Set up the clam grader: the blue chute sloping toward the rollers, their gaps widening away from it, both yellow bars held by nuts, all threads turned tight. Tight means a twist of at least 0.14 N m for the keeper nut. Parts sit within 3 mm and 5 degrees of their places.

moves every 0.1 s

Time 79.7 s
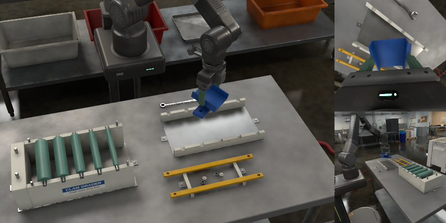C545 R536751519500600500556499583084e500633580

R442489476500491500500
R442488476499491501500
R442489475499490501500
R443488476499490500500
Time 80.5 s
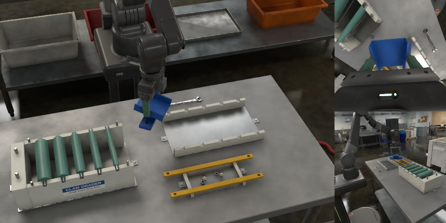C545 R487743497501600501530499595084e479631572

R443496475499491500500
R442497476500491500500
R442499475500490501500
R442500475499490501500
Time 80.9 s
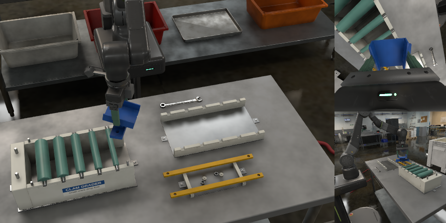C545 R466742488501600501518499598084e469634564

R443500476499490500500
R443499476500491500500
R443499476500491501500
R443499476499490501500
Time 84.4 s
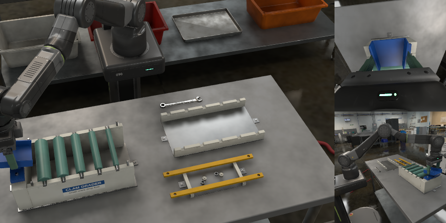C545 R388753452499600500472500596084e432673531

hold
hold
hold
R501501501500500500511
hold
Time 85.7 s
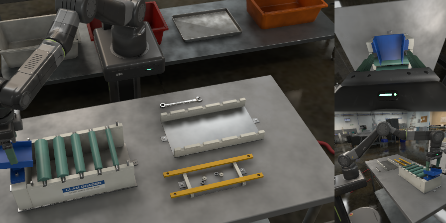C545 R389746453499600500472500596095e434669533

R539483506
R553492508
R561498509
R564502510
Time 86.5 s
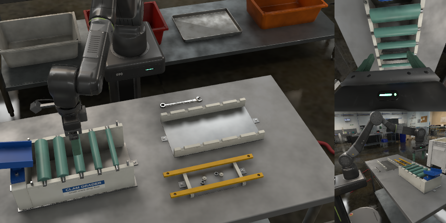C545 R437743459499600500472500596095e459650544

R564506510
R565506510
R564506510
R564507510
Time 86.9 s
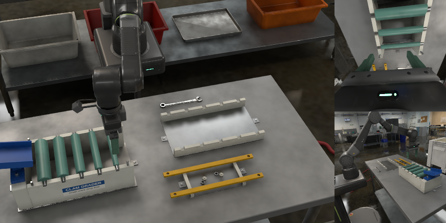C545 R465746464499600500472500596095e471647547

R564506509
R564506509
R563507509
R563507510500500499500
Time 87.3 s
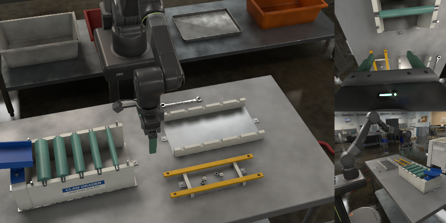C545 R492749467499600500472500596095e484647549

R563507510
R563506510
R563507510
R563507509
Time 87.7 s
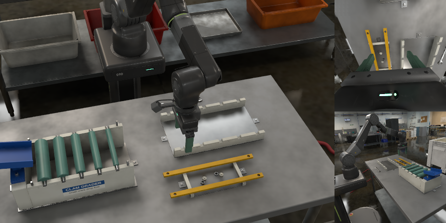C545 R519752472500600500472500596095e497651551

R561507509
R553509508
R542512507
R528514505
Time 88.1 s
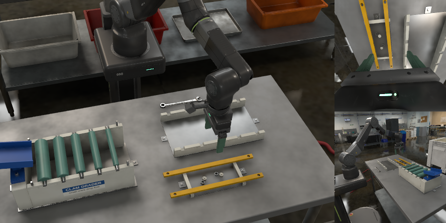C545 R542756475500600500472500596095e509657551

R516513503
R506508501
hold
hold
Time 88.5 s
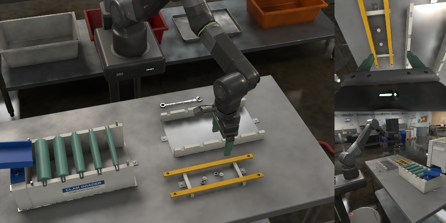C545 R547760475500600500472500596095e512660551

hold
R499499501
hold
R497499501
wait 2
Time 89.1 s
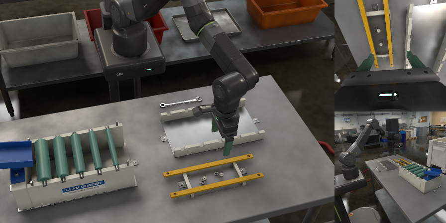C545 R546760476500600500472500596095e512659551

hold
R499510500500500500460
R499522500500500500460
R499530500500500500460
R499532500
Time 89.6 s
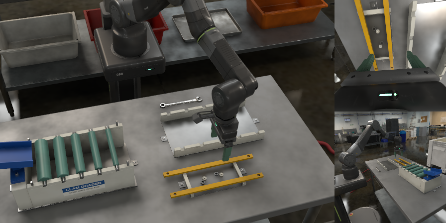C545 R546768475500600500472500596093e513663549

R499533501500500500460
R499532501500500500460
R500529501500500500471
R500524500
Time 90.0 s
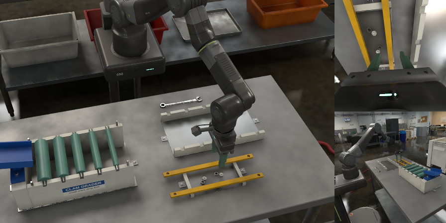C545 R546782475500600501472499596055e516670545

R499517501
R499511501
R499505501
hold
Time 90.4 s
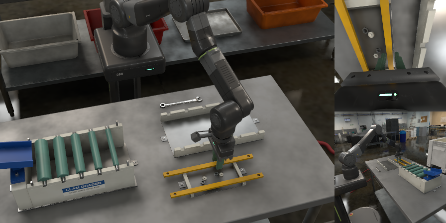C545 R546788475500600501472499596026e517673543

hold
hold
R499499501500500500475
hold
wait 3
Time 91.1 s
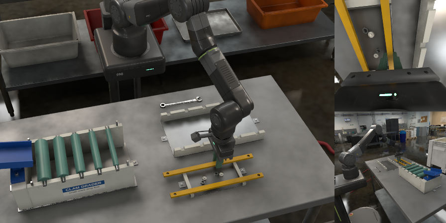C545 R546788475500600501472499596015e517673543

hold
R498494500
R497486500
R493474501
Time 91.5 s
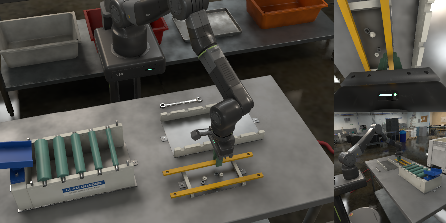C545 R546784475500600501472499596015e517672544

R487464503
R479456503
R472454504
R468454505
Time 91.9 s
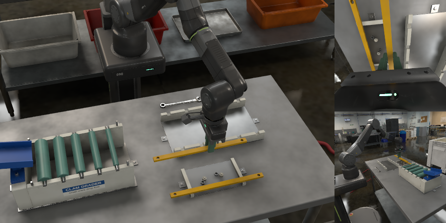C545 R537766476500600500472500596015e509660549

R465456505
R461461506500500500500
R454470507
R449479507
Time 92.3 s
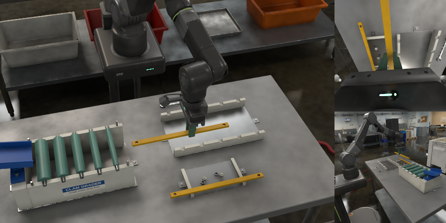C545 R519751478501600500472500596015e498647555

R446485507
R446489507
R446490508
R445491508
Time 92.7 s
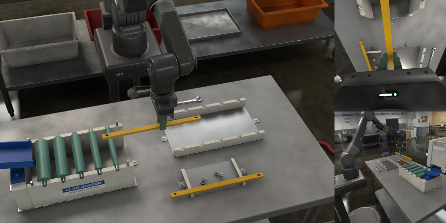C545 R496747481501600500472500596015e486640559

R445490508
R445490508
R445490508
R446491508500499501500
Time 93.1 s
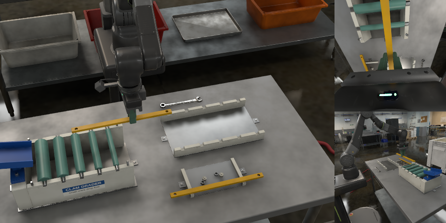C545 R472743484501600500472500596015e475636562

R446491508
R446491509
R445492509
R448495508
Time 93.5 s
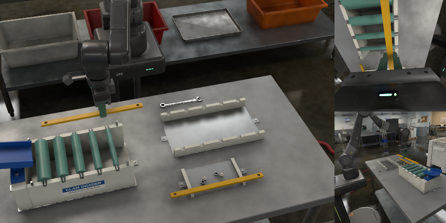C545 R449740487500600500471500596015e465634565

R451500507
R460509506
R473521505
R486529503
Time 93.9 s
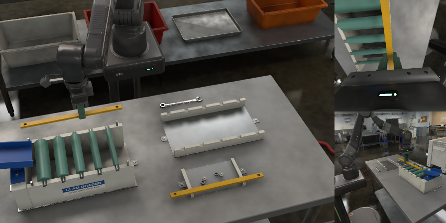C545 R434746488500600501471500596015e458635562

R494531502
R499527502
R500519502499500500500
R501510501
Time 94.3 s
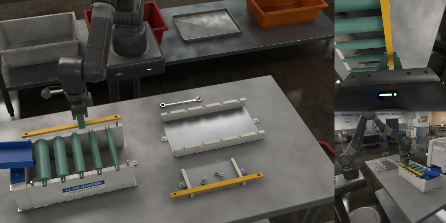C545 R433757489500600500471500596015e456639557

hold
R501500501
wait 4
R502499501
hold
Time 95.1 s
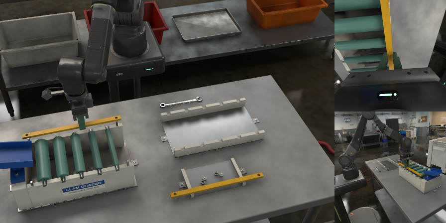C545 R433757488500600500471500596015e456640556

hold
hold
R500500501
R501502501501501500500
R501505501
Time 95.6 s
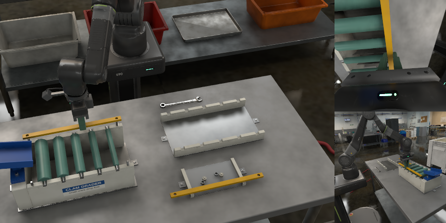C545 R433758488500600501472499596015e456640556

R501506501
R500506501
R500506501
R500506501
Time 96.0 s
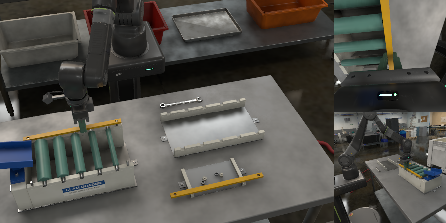C545 R433761488500600501472499596015e456641554

R501506501
R501506501
R501506501
hold
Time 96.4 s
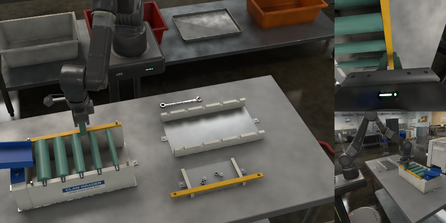C545 R433764488500600501472499596015e456642552

hold
hold
R500500501500500500512
hold
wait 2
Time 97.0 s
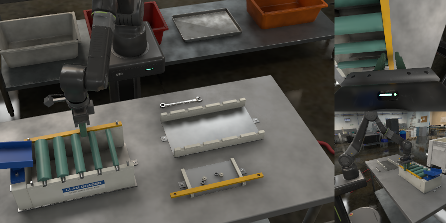C545 R433764488500600501472499596027e456643552

hold
hold
R501494501
R502486501
R506479500
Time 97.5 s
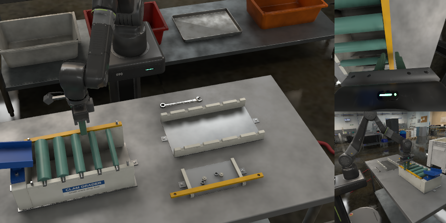C545 R434760488500600501472499596027e456641554

R513474498
R525477494
R538485490
R548493486
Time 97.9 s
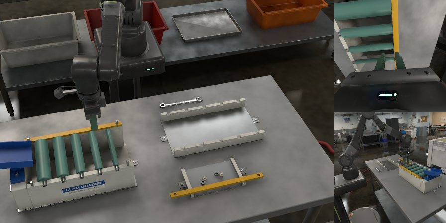C545 R443753486500600501472499596027e462639557

R553497485
R554499486
R554499486
R554499485
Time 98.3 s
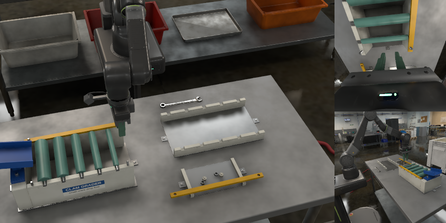C545 R469752478499600501472499596027e472641555

R554500485
R554501485
R554500485
R554501485
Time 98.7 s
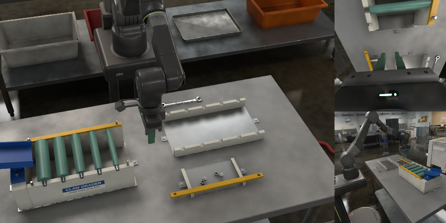C545 R492753472499600501472499596027e483646551

R553502486
R553502485
R553502485499500499500
R554502485
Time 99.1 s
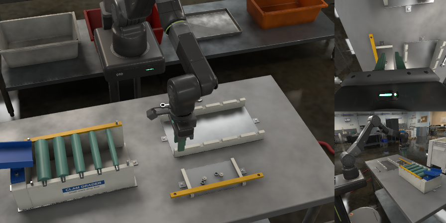C545 R515754465500600501472499596027e495654547

R554501486
R553502485
R553502485
R550504486
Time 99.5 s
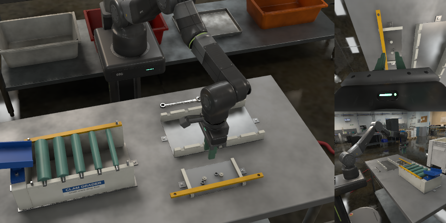C545 R539755459500600501472499596027e507666542

R545507488
R534510490
R521512494
R510510497
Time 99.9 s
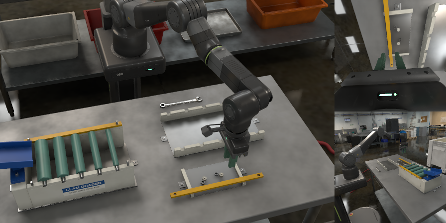C545 R552760455500600501472499596027e516679538

hold
R500500500
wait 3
R498499501
R497499501
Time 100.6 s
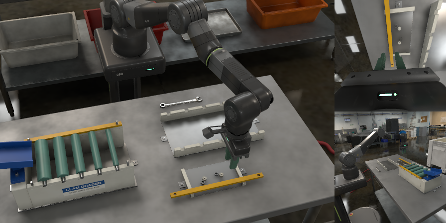C545 R552760455500600500472500596027e517681538

R497499501
hold
hold
R499510501
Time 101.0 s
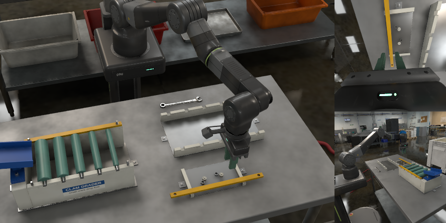C545 R552761455500600500472500596027e516680538

R499522501
R499530501
R500531501
R499533501
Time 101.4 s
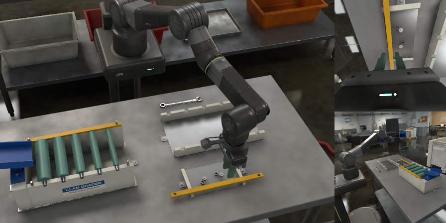C545 R552774455500600500472500596027e518685536

R499532501
R499528501
R499523501
R499517501
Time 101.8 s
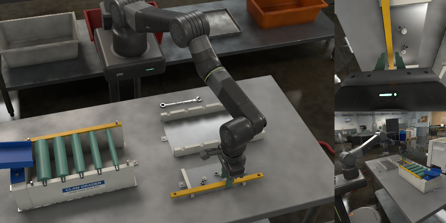C545 R552785455500600500472500596027e519691534

R499511501
R499505501
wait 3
R499499501500500500473
hold
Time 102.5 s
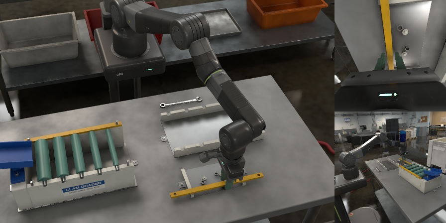C545 R552788455500600500472500596027e519692534

hold
hold
hold
hold
R498494500
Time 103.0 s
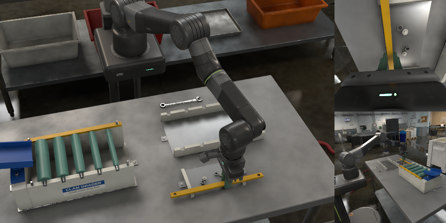C545 R552788455500600500472500596015e519693534

R496487500
R489478500
R478471500
R466469499
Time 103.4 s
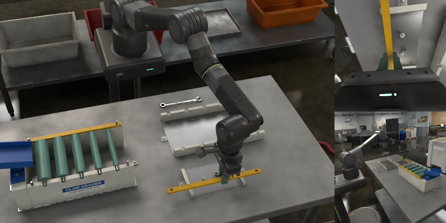C545 R547780454500600500472500596015e516686535

R456472498
R450476497
R449477497
R449477497
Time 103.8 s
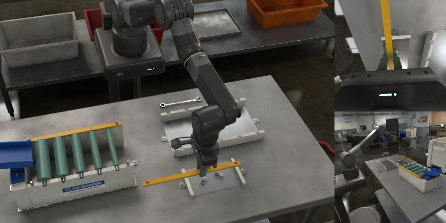C545 R528769453500600500472500596015e505674535

R448477497
R448477498
R449477498
R449478497
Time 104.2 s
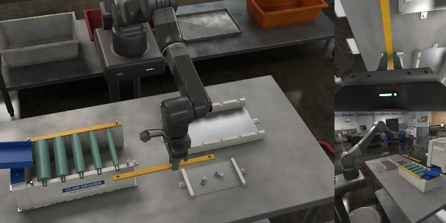C545 R506760451500600500472500596015e493665536

R449478497
R449478497
R449479498500499500500
R448480498
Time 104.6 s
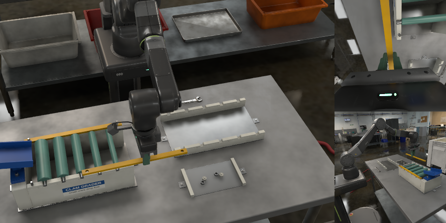C545 R484751449501600500471500596015e481660536

R448481497
R448481497
R448481497
R451485498
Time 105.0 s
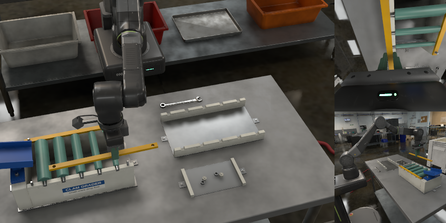C545 R462743447501600500471500596015e470659536

R456492498
R465503499
R476517499
R487527500
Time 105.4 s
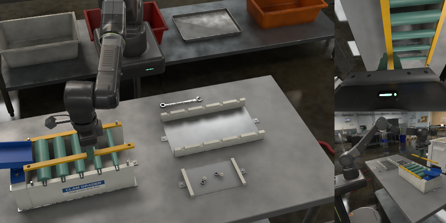C545 R446745446501600501471500596015e462661534

R495530501
R499525501
R500519502
R500511502
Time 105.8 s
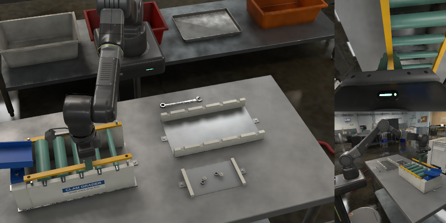C545 R445756446500600501471499596015e462665531

hold
hold
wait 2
R501499501
R503499501
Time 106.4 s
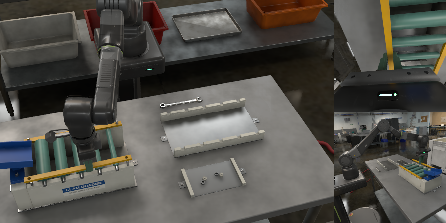C545 R445757446500600500471500596015e462665531

hold
hold
hold
hold
R501501501500501501500
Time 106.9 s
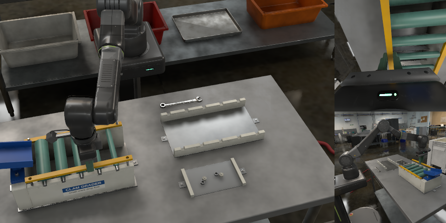C545 R445757446500600501471500596015e462665531

R501503501
R501505501
R500506501
R500507501
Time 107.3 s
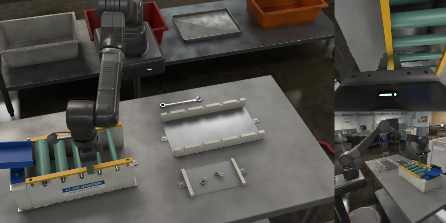C545 R445760446500600501472499596015e462666530

R501506501499500500500
R501506502
R501507502
R500507501
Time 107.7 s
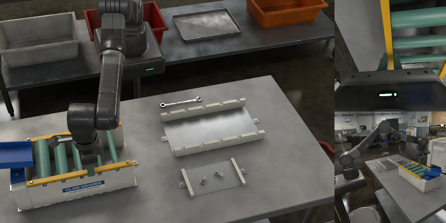C545 R445763446500600500472500596015e462667530

hold
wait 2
R501499502500500500512
hold
hold
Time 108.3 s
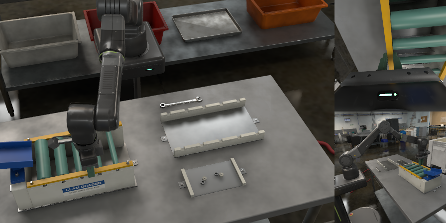C545 R445764446500600500472500596015e462667529

R500499501
hold
hold
R501494501
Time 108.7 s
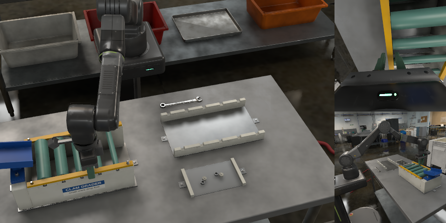C545 R445764446500600500472500596027e462667529

R502486501
R507478502500498500500
R514474503500495500500
R526477504500489500500
